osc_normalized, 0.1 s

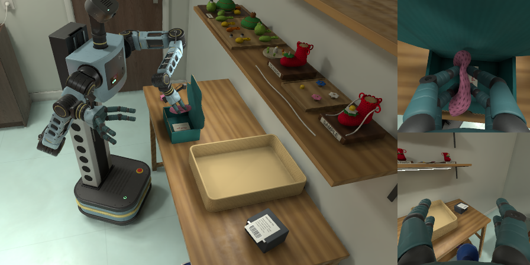R 382 -485 405, 99 -9 -7, -9 -100 -1, 112, tips 19 -66 131, 19 66 131, -19 66 131, -19 -66 131. L 441 50 125, 40 29 -87, 57 -82 -1, 8, tips 19 12 131, 19 -13 131, -19 -14 131, -19 13 131. Base. Camera 783 -1213 1070, -14 75 -64, 97 24 7

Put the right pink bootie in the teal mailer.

[0.000, 0.000, 0.000, 0.000, 0.000, 0.000, -1.00, 0.000, 0.000, 0.000, 0.000, 0.000, 0.000, 0.000, 0.000, 0.000, 0.000, 0.000, 0.000, 0.035, -0.056, -0.006, -0.010, -0.003, -0.044, 0.88, 0.000, 0.000, 0.000, 0.000, 0.000, 0.000, 0.000, 0.000, 0.000, 0.000, 0.000, 0.000, 0.000, 0.000, 0.000]
